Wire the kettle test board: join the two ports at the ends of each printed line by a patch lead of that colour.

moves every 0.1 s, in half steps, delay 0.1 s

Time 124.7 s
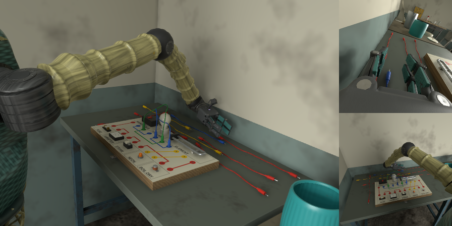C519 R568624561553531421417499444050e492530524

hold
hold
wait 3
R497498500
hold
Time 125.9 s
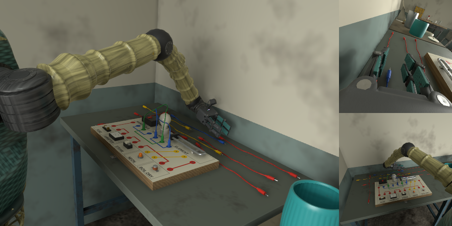C519 R567625562554531422418500443033e491531525

R493540517
R497534508
R499526501
R497514500
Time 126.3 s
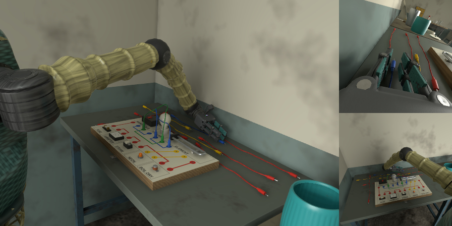C519 R566633565555530422418500443026e489539528

hold
hold
R500504500501500501500
hold
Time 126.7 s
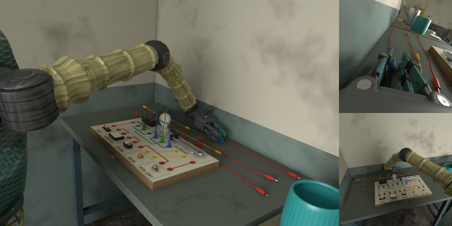C519 R566633565555530422418500443026e489541528

hold
R500504500501500501490
R499504501501500501490
R499504501500500500490
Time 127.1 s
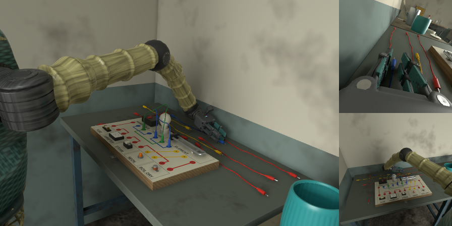C519 R566633565555530422418500443022e489541528

R500504500500500500484
hold
hold
R499490501
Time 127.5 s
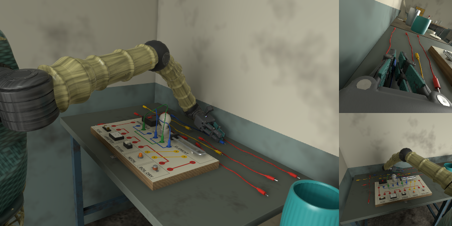C519 R566633565555530422418500443011e489541528

R496468501
R480444507505502503500e500444492
R450432516511506506500e498428489
R422434524514510509500e488424489
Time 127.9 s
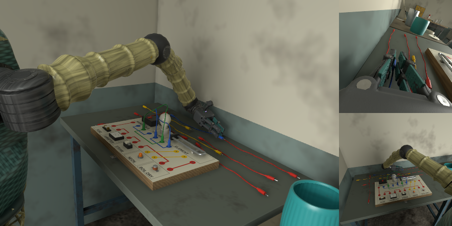C519 R563626566554533422418500443010e489535527

R406442530515512511500e481430493
R399448534515512511500e478436493
R396446534518512511500e481438493
R395448535518514511500e479440489
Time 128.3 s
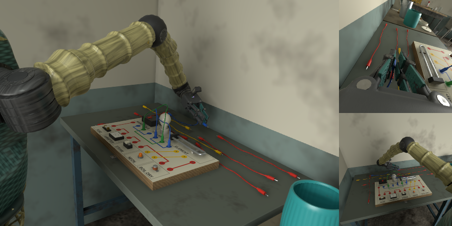C519 R543614573545545423414501449010e485519525

R396448534518514511500e479444489
R396448534518514511500e477446489
R396448534519514510500e478448487
R395446535519514510500e478450487
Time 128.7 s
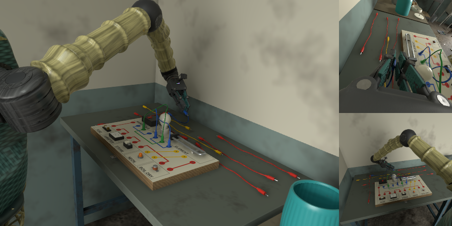C519 R521603580535559427409501458010e480506523

R395446535519514510500e477452489
R395448535519514510500e475454487
R396448534521512508500e475456487
R396448534521512508500e475458487
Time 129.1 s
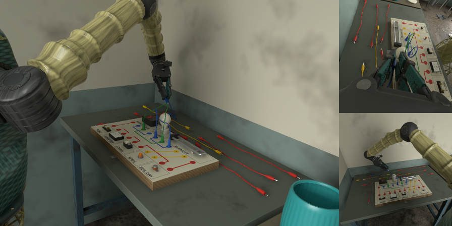C519 R499591588525571434406501466010e475495521

R395448535521512508500
R396448537521514508500
R397448535519514507500
R397446535521512505500e469464490
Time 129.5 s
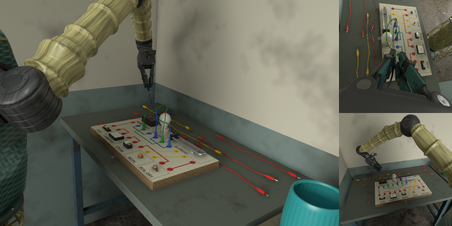C519 R477580595515581443403501474010e468486518

R397448535521512505500e471466488
R395448535521514505500e465466488
R395448535521514505500e461468489
R396448537522512504500e460466488
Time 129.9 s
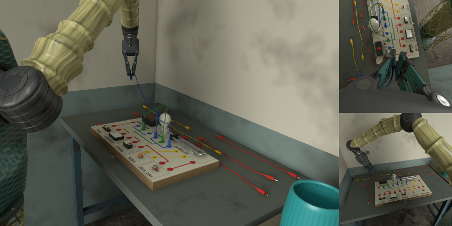C519 R455569603508589455401501483010e461478516

R395448535522512504500e460468488
R404462524530516503500
R415488507541522504500
R454522482544524504500
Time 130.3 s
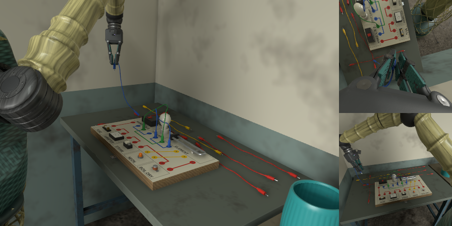C519 R434560609503596473400502494010e452471513

R511556458537520502500
R551578446528516502500
R565586444524514500500
R567582443523512498500
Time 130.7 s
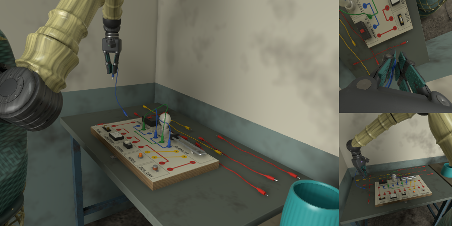C519 R437573600500600498400500508010e456459499

R564578443521512497500e533484462
R564580443520512495500
R565580444520512495500
R564580443520512495500
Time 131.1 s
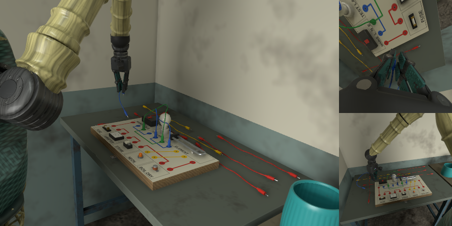C519 R451590588503599513401500517010e462455491

R564578443520512495500
R559578449517510495500
R552578462514508495500
R536572481510506496500
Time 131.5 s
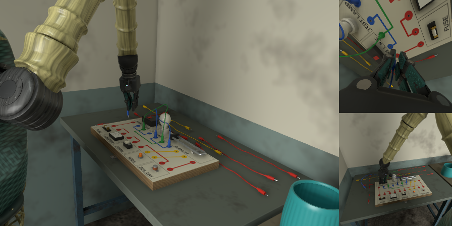C519 R464608577507596527403500525010e460454491

R520560498506504497500
R508540506
R501518504
hold
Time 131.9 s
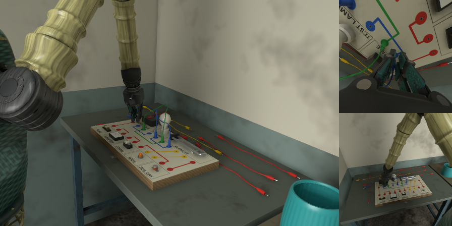C519 R468619576509595530404500527010e455459500

hold
hold
hold
hold
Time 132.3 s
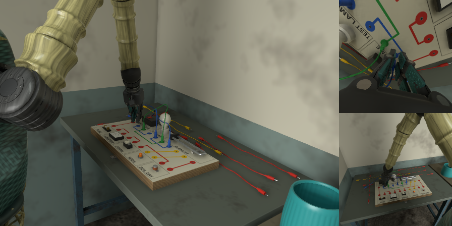C519 R468619576509595530404500527010e455459501

hold
hold
hold
R500506503
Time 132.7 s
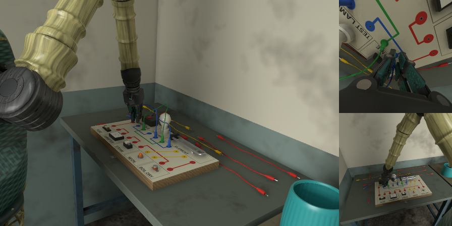C519 R468619576509595530404500527010e455460501

R500512503
R500516503
R500514500
R500510500
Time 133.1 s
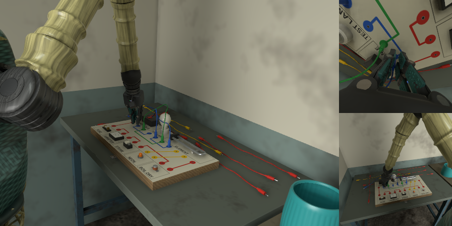C519 R468621577509595530404500527010e455461502

R500510500
R500508500
hold
hold
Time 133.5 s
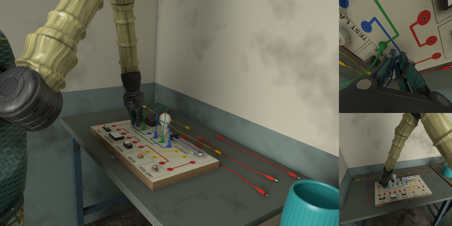C519 R468623577509595530404500527010e454462504

hold
R500506500
R500512500
R500516500497500500500
R501518501
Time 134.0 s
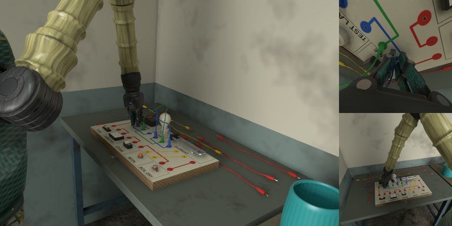C519 R468624577509595531404500527010e454463504

R501522501496500501500
R501522501
R501520501
hold
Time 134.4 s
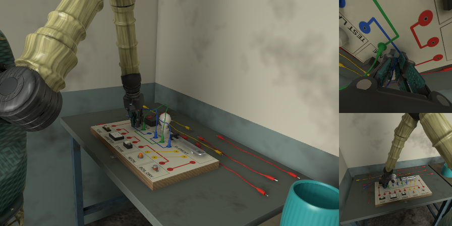C519 R468625577508595531404500527010e454464505

R500514500
R500510500497500500500
R500506500
R500504500499500499513
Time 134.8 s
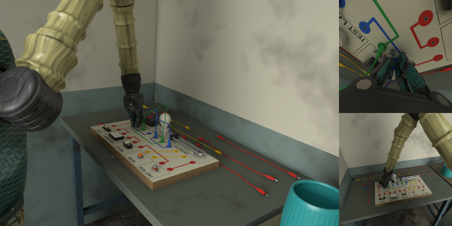C519 R468625577509595531404500527010e453463505

R500502500
hold
hold
hold
